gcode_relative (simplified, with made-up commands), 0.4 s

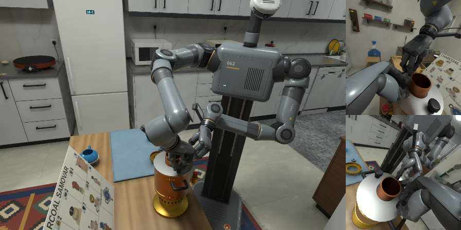R 591 -141 265, 0 -1 -100, -85 53 -1, 14, tips 16 32 123, 25 62 124, 6 63 124, -13 40 63. L 506 -134 257, 44 -58 -69, -81 -59 -2, 5, tips 16 -36 124, 24 -57 124, 6 -57 125, -13 -41 66. Base. Camera 1160 7 781, -84 -27 -47, -33 94 5

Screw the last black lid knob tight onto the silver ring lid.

T1 G91 G1 X-7.2 Y0.9 Z1.2 A0.1 B-0.4 C-31.9 S0.0
T1 M100 (thumb) 0.5 -6.4 3.2
T1 M100 (index) 0.4 3.9 1.7
T1 M100 (middle) 0.0 2.0 1.1
T1 M100 (ring) -0.1 0.0 -2.8
T2 G91 G1 X0.0 Y0.0 Z0.0 A0.0 B0.0 C0.0 S12.5
